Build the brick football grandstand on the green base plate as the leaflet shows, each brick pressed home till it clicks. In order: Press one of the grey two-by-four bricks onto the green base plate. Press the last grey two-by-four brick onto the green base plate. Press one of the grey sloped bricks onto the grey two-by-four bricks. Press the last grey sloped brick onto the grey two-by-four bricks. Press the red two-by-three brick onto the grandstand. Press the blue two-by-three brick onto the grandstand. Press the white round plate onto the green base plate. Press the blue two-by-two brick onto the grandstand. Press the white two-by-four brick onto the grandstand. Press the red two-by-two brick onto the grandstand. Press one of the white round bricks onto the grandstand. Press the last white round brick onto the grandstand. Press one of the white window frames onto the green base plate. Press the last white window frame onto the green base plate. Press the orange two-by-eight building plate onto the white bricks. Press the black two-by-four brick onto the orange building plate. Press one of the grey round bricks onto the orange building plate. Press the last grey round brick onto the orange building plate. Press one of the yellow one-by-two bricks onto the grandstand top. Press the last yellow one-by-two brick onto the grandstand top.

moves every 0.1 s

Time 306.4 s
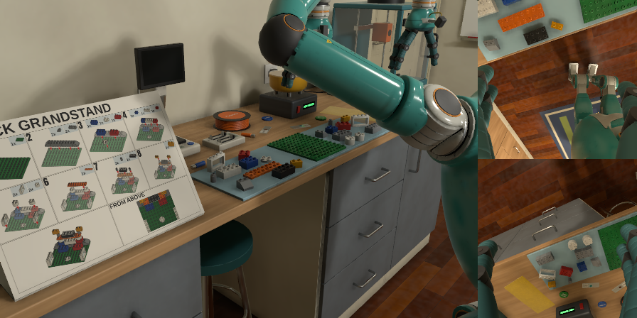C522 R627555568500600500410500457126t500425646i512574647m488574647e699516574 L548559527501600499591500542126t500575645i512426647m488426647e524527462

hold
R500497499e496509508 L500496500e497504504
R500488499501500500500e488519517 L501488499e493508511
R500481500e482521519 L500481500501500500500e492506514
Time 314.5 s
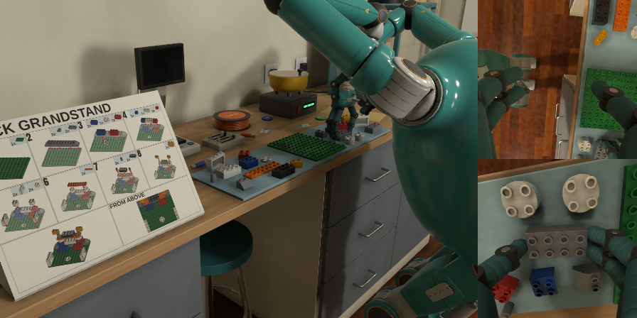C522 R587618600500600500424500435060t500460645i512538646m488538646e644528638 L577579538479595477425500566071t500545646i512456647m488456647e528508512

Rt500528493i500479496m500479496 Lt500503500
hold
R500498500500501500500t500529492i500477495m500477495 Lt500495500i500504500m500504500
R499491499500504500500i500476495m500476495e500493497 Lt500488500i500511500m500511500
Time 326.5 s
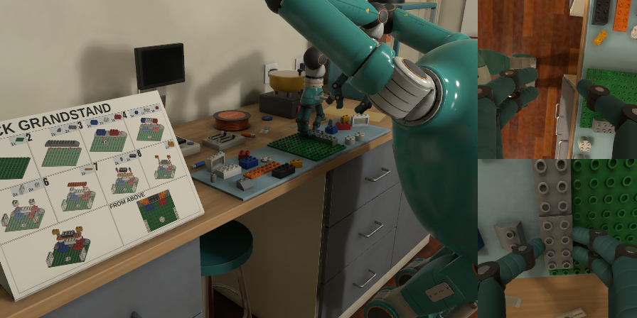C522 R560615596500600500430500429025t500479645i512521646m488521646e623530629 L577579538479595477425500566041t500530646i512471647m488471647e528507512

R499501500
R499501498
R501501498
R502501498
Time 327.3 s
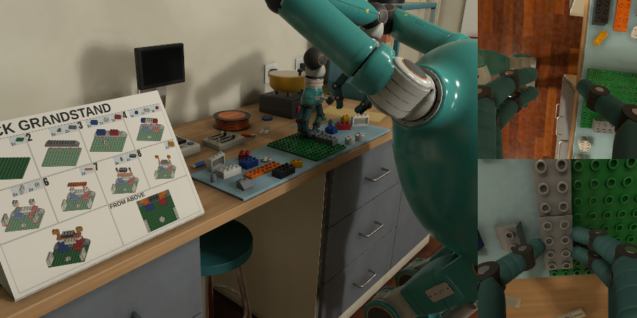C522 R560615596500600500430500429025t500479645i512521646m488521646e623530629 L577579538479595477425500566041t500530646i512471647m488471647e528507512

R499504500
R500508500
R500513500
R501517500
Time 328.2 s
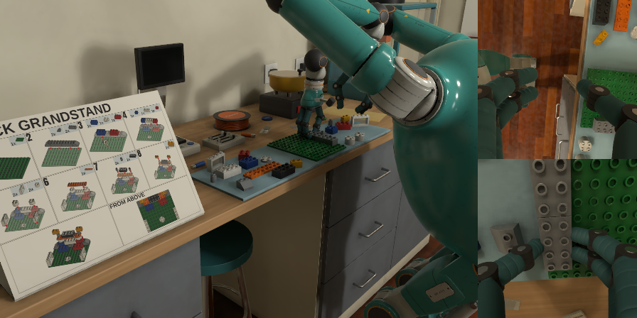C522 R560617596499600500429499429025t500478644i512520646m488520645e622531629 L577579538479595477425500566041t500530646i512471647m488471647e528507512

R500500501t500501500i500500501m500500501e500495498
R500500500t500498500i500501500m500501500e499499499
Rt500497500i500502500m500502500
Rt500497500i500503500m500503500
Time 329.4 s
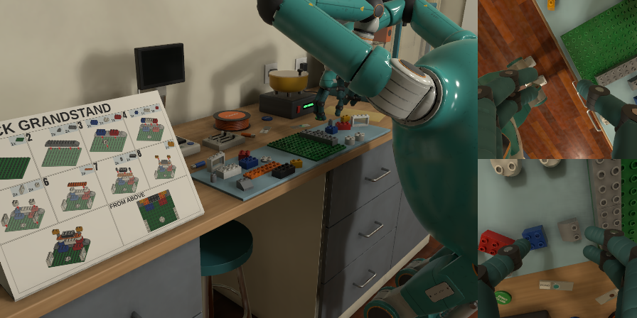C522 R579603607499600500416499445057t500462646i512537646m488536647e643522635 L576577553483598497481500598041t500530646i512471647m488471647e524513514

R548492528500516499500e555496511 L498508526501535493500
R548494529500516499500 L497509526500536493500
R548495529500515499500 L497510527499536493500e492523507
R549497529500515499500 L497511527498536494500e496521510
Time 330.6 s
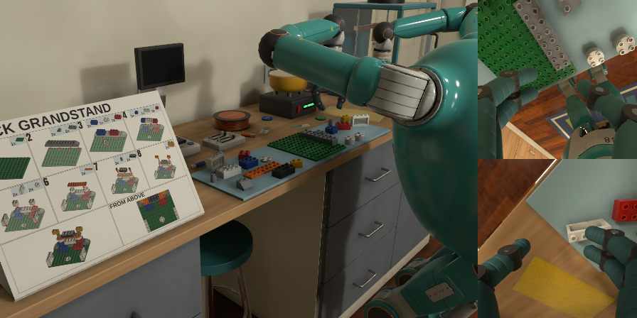C522 R622600633500600500400500490057t500462646i512537646m488536647e696530636 L573593588503599486599500516041t500530646i512471647m488471647e526541534

R499500500 L499517527493536500500e526502526
L500518527493536501500e531496527
L500518527494536502500e531499524
L499520526494535503500e533500523
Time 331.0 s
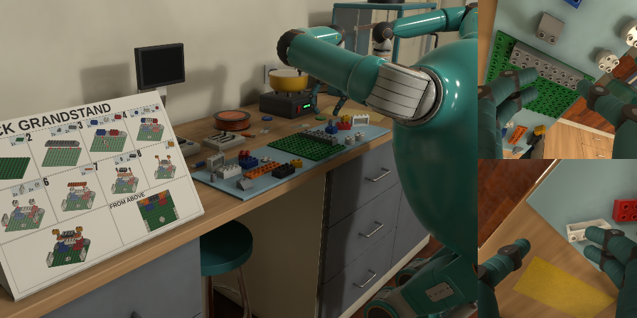C522 R622600634500600500400500490057t500462646i512537646m488536647e696529636 L572601599492597477593499463041t500530646i512471647m488471647e539542546

L499521525495533503500e533502522
L500521519497525503500e524508516
L500517512498516502500e514508508
L500510505500508501500
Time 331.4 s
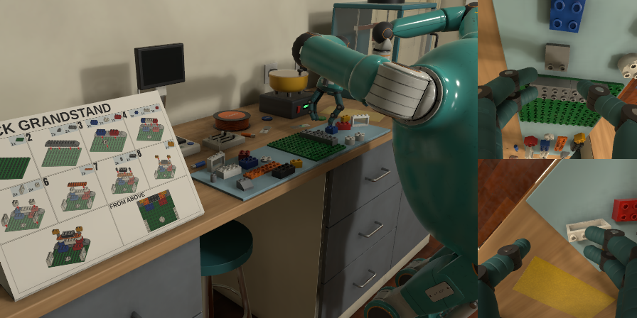C522 R622600633501600500400501490057t500462646i512537646m488536647e696529636 L571609606481595476576499435041t500530646i512471647m488471647e549544553

hold
L500500500
hold
hold
L500507500499501500500
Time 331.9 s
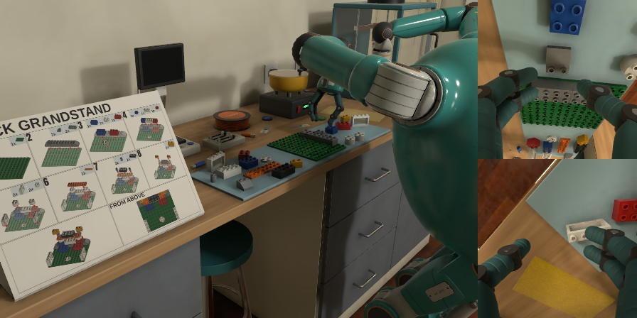C522 R622600633501600500400501490057t500462646i512537646m488536647e696529636 L571609606480595477576500435041t500530646i512471647m488471647e550545553

L499515499
L500520499
L500520500t500496500i500505500m500505500
L500516500t500495500
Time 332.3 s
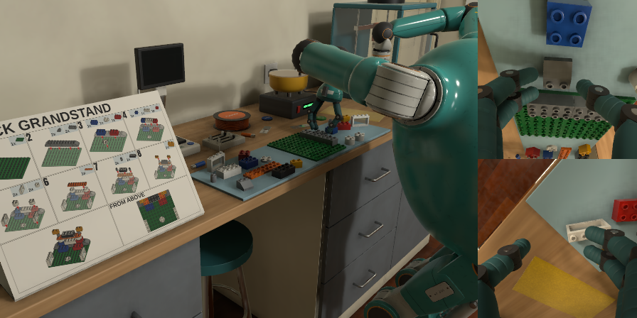C522 R622600633501600500400501490057t500462646i512537646m488536647e696529636 L571617606480595477575499434038t500528646i512473647m488473647e550549554

L500510500t500495500i500505500m500505500
L500505500t500495500i500505500m500505500
Lt500495500i500505500m500505500
Lt500498500i500506500m500506500
Lt500495499i500504499m500504499
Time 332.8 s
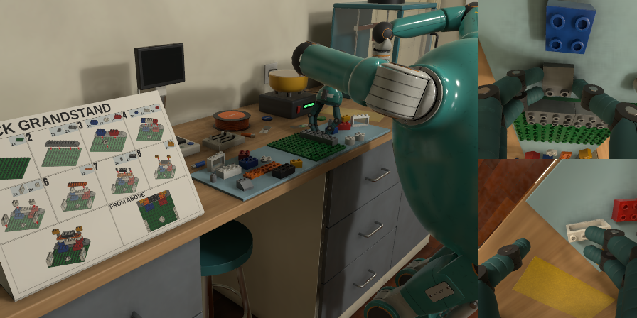C522 R622600633501600500400501490057t500462646i512537646m488536647e696529636 L571619606480595477575500434029t500524646i512478647m488478647e550550554

Lt500487495i500509496m500510496
Lt500479491i500515494m500515494
Lt500478491i500516494m500516494
Li500516494m500517494
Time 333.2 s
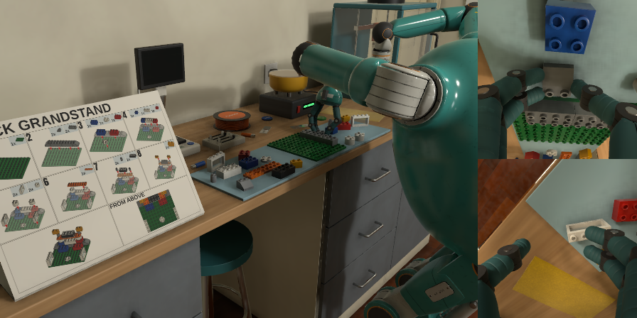C522 R622600633501600500400501490057t500462646i512537646m488536647e696529636 L571619606480595477575500434026t500522645i512479646m488479646e550550554

L500498500500501500500t500476490i500519493m500519493
L501491498500504500500t500475489i500520493m500520493
L502484495500508500500t500474488m500520492
L504480489500517500500
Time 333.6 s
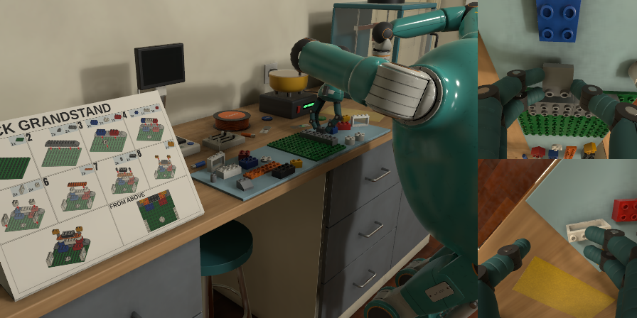C522 R622600633501600500400501490057t500462646i512537646m488536647e696529636 L572615604478595479569500428025t500521645i512479646m488479646e549548553

L506480483500526500500m500521492
L507484479500531501500i500521492
L507489478500532501500
L507493478499532500500
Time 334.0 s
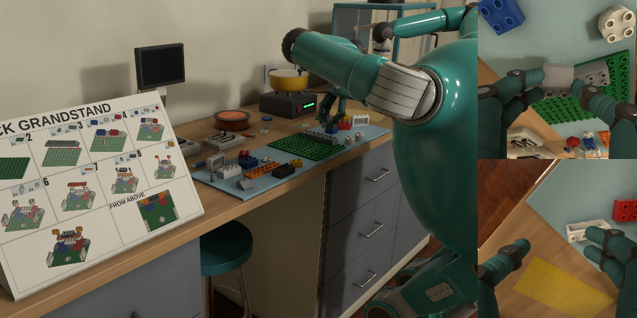C522 R622600633500600500400500490057t500462646i512537646m488536647e696529636 L575608596471595492529501404025t500521645i512479646m488479646e542541548

L507495479499533500500
L507497479500533500500
L507499478500532500500
L506500478499532500500
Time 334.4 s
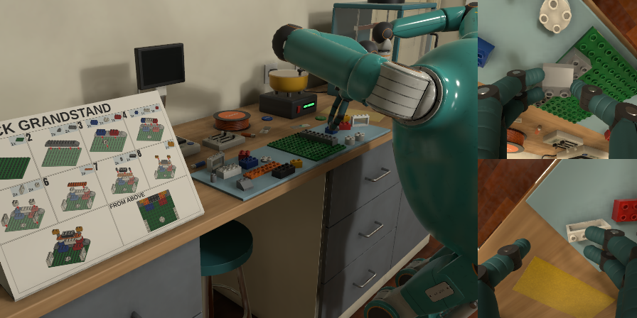C522 R622600633500600500400500490057t500462646i512537646m488536647e696529636 L578607587470595507480501402025t500521645i512479646m488479646e535538542

L506502479499532500500e486495487
L506504479499532500500
L506505480500531500500
L505506484500524500500
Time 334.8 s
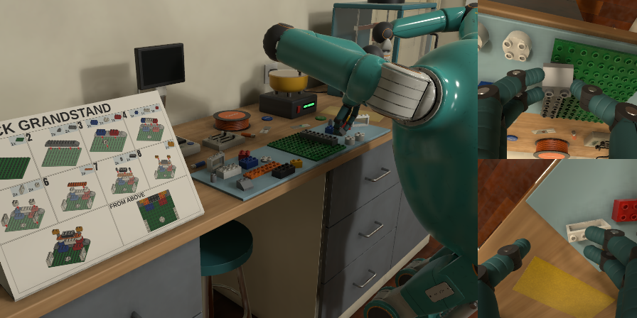C522 R622600633500600500400500490057t500462646i512537646m488536647e696530636 L581609578476595520438501422025t500521645i512479646m488479646e529537536

L503508489499516500500
L501506495499508500500
hold
hold
hold
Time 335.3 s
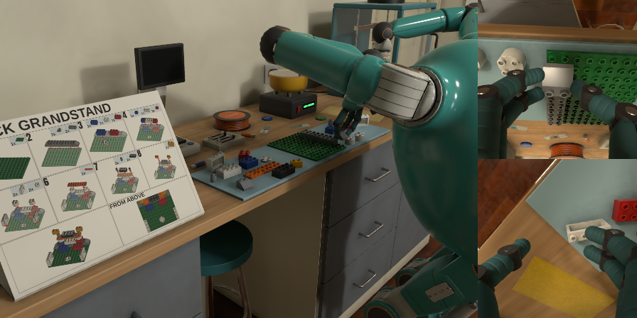C522 R622600633501600500400501490057t500462646i512537646m488536647e696530636 L581611576478595521430500428025t500521645i512479646m488479646e527539535

hold
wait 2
L499496500502498504500
L498494500504496508500
L498499499505495510500
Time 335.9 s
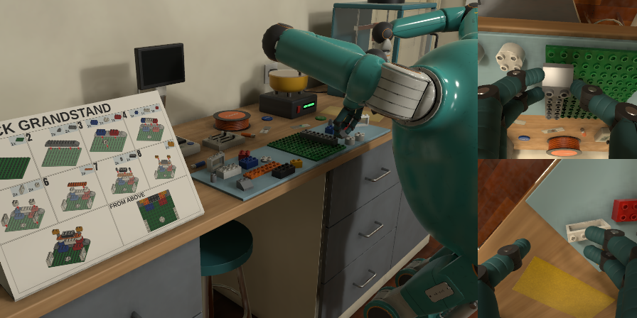C522 R622600633501600500400501490057t500462646i512537646m488536647e696530636 L581609576472593523432498427025t500521645i512479646m488479646e529537536

L497506499505494510500
L498508500503496507500
L499509500501499503500
L499511500
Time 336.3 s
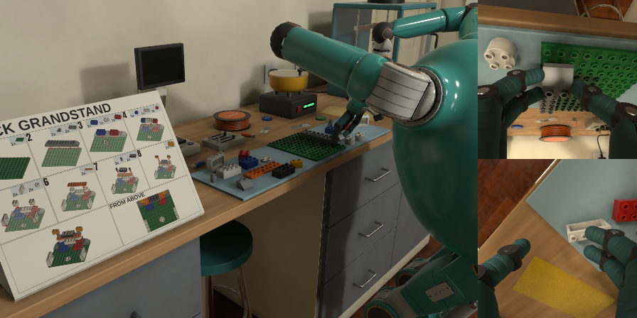C522 R622600633501600500400501490057t500462646i512537646m488536647e696530636 L580612576462589526437495423025t500521645i512479646m488479646e534537541

L499514501
L499514503
L498513504t500474489i500519493m500518494
L498508504
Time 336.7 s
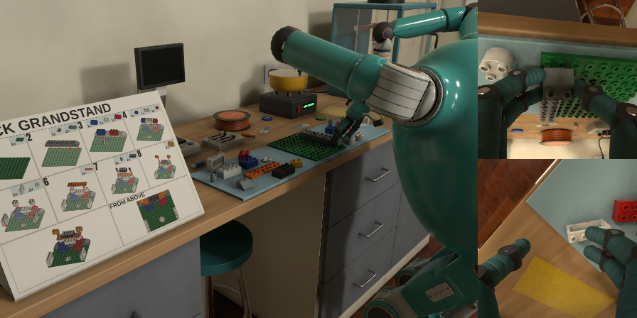C522 R622600633501600500400501490057t500462646i512537646m488536647e696530636 L580616577462589526436495423025t500523645i512480646m488480645e534540542

hold
hold
L496506502
L495506500
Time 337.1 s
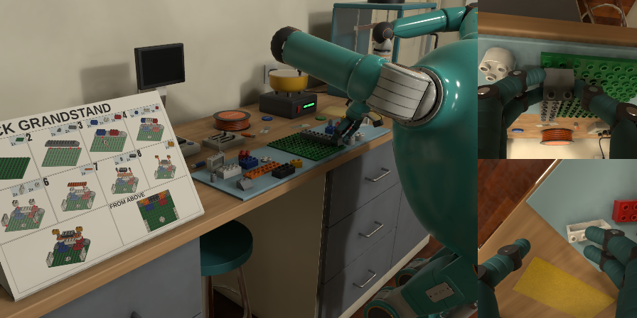C522 R622600633500600500400500490057t500462646i512537646m488536647e696530636 L580616577462588527436495423025t500523645i512480646m488480645e534540542

L495506500
L496506501
L497507502
L497509502
L497512502
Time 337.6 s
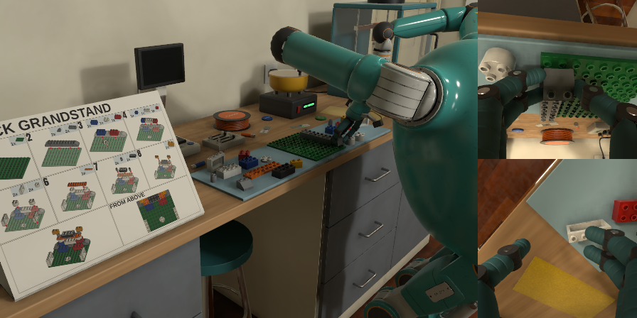C522 R622600633500600500400500490057t500462646i512537646m488536647e696530636 L580616577462588527436496423025t500523645i512480646m488480645e534540542

L497515502
L496518502
L496518501
hold
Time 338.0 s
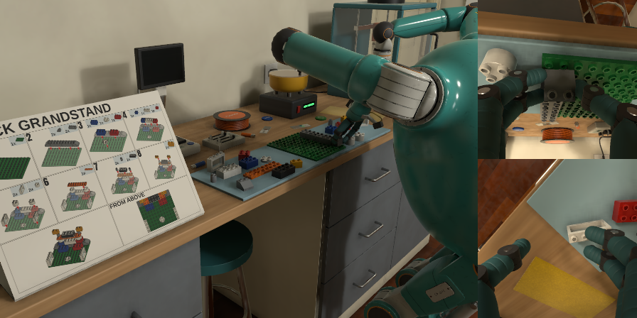C522 R623600633500600500400500490057t500462646i512537646m488536647e696530636 L580617577461588528436496423025t500523645i512481645m488481643e534541542

hold
L496507500
L496498500
L496497500
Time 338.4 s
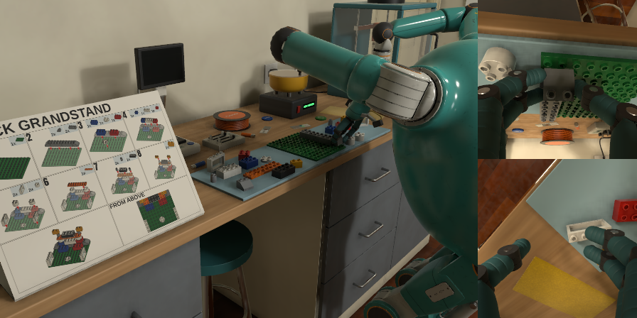C522 R622600633501600500400501490057t500462646i512537646m488536647e696530636 L579616577462588527436495423026t500523645i512480646m488480645e534540542

L497499501i500519493m500519494
hold
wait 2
Lm500521493
hold
